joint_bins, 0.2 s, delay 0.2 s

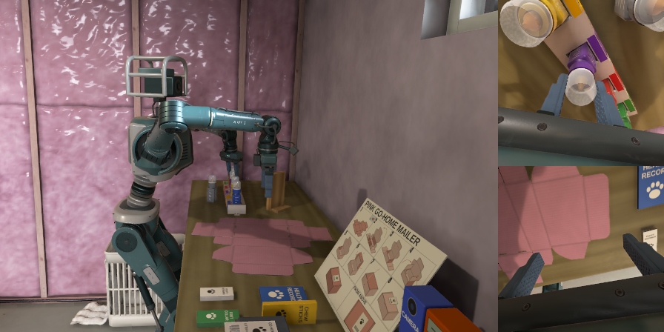R joints -26 122 25 94 118 -84 17, 434 -415 1081, 0 0 -100, 0 -100 0, 110. L joints 111 76 -114 133 -99 87 -76, 348 315 958, 12 13 -98, -73 68 0, 36. Torso joints 392. Base. Camera 283 -1680 1424, 7 98 -21, 100 -6 4

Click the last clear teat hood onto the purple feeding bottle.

128 128 128 128 128 128 128 255 127 129 129 120 136 126 119 71 128 128 128 128
